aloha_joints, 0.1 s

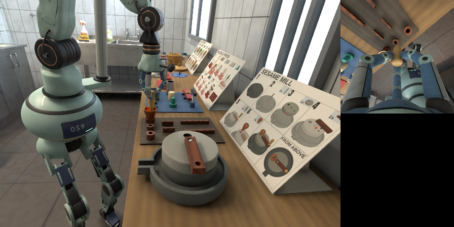R joints -28 5 124 -6 43 150, 313 176 171, 0 1 -100, -45 -89 -1, 20, tips 0 -18 146, 15 8 145, -17 9 146. Torso joints 248. Base. Camera 807 -280 421, -59 68 -44, 74 67 5
[-0.497, 0.088, 2.158, -0.102, 0.754, 2.609, 0.14, 0.000, -0.018, 0.146, 0.015, 0.008, 0.145, -0.017, 0.009, 0.146, 0.248, 0.000, 0.000, 0.000]

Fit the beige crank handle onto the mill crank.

[-0.423, 0.074, 2.017, -0.076, 0.907, 2.507, 0.04, 0.000, -0.010, 0.142, 0.004, 0.002, 0.139, -0.004, 0.002, 0.140, 0.248, 0.000, 0.000, 0.000]
